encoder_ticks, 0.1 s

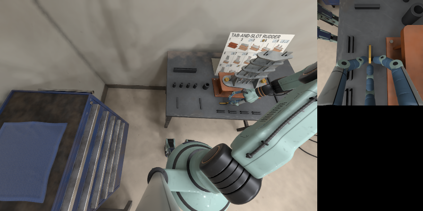R joints 46 53 87 29 63 -37, 364 -289 812, 0 50 -86, 87 -43 -25, 16, tips 0 -16 147, 14 8 146, -14 8 147. Torso joints 276. Base. Camera 29 213 1500, 37 2 -93, 5 -100 0
2574,2646,3033,2381,2759,1624,16,0,-16,147,14,8,146,-14,8,147,276,0,0,2048

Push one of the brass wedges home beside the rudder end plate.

2572,2650,3034,2382,2752,1623,17,0,-16,146,14,8,146,-13,8,146,276,0,0,2048
